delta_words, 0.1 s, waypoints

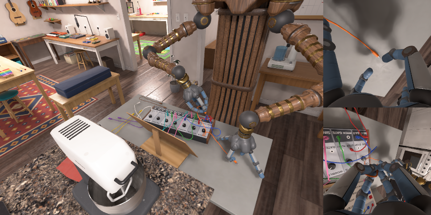R 205 657 843, 51 82 -26, 19 -40 -90, 4, tips 0 -11 178, 12 0 178, 0 13 178, -12 0 178. L 358 823 594, 0 100 0, 88 0 47, 44, tips 0 32 162, 146 0 157, 0 -32 163, -146 0 157. Base. Camera 879, -5 59 80, 100 9 0

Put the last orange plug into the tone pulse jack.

R right 1 down 1 tipaway 0 close 4t500529478i460500466m500458465r540500466 L down 40 tipaway 0 close 9t500495500i499500500m500506500r501500500 B500500500
